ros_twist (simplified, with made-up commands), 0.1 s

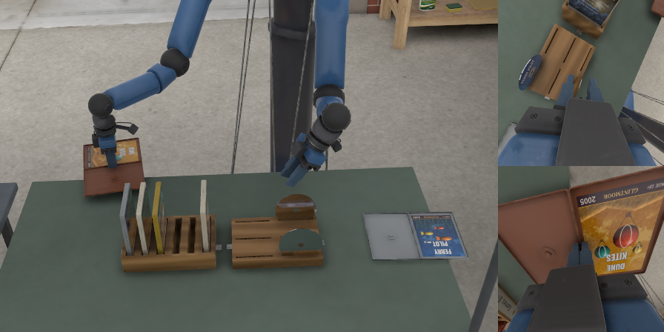R 583 -319 50, 0 0 -100, -76 -65 0, 5. L 560 305 202, 33 -44 -84, -69 -72 10, 28. Base. Camera 1762 851 1303, -68 -38 -63, -47 88 -2

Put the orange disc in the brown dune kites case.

right_twist: {linear: {x: -0.044, y: 0.184, z: -0.004}, angular: {x: -0.01, y: 0.01, z: 0.71}}
right_gripper: {position: 0.000}
left_twist: {linear: {x: -0.099, y: 0.158, z: -0.075}, angular: {x: -0.09, y: -0.25, z: -0.44}}
left_gripper: {position: 0.028}
cmd_vel: {linear: {x: 0.000, y: 0.000}, angular: {z: 0.00}}
